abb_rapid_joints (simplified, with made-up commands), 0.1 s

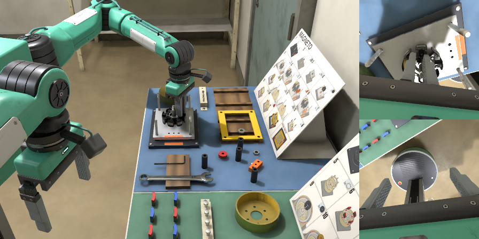R joints 109 40 -81 125 -65 98 -92, 403 -129 284, 0 0 -100, 0 -100 0, 110. L joints 94 94 -102 122 85 -83 16, 398 495 65, 0 0 -100, -21 -98 0, 13. Torso joints 580. Base. Camera 730 -471 731, -27 78 -57, 95 31 -2
T_ROB_R: MoveAbsJ [109.4,40.5,-81.3,125.3,-65.4,98.3,-92.2], v10, fine, tool0;
T_ROB_R: g_MoveTo 110.0;
T_ROB_L: MoveAbsJ [93.7,94.0,-101.6,122.0,85.3,-83.2,16.0], v10, fine, tool0;
T_ROB_L: g_MoveTo 13.0;
Set_torso [579.8];
Set_base [0.0,0.0,0.0];

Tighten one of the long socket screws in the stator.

T_ROB_L: MoveAbsJ [91.8,94.2,-99.9,121.8,85.5,-83.1,44.5], v80, fine, tool0;
T_ROB_L: g_MoveTo 22.0;
Set_base [0.1,0.0,0.0];
